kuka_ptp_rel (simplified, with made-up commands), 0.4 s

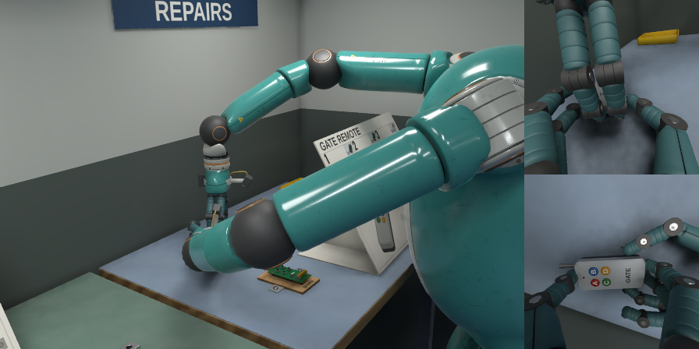R joints 107 27 -114 58 -59 62 118, 576 -67 35, 0 1 -100, -25 97 1, 89, tips 0 -55 145, 12 51 146, -12 51 146. L joints 68 39 -80 71 2 25 139, 566 -38 26, 28 -92 -27, -95 -22 -23, 60, tips 0 30 146, 12 -59 147, -12 -35 147. Torso joints 472. Base. Camera 92 934 486, 33 -90 -28, -94 -34 -3

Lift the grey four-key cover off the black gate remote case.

R: PTP_REL {A1 0.09, A2 0.08, A3 -0.02, A4 0.24, A5 -0.02, A6 -0.05, A7 0.14}
R: GRIP(74.3)
L: GRIP(34.6)
L: SET_thumb({thumb_x 0.0, thumb_y -24.9, thumb_z -15.2})
L: SET_middle({middle_x 0.0, middle_y 16.1, middle_z -4.2})
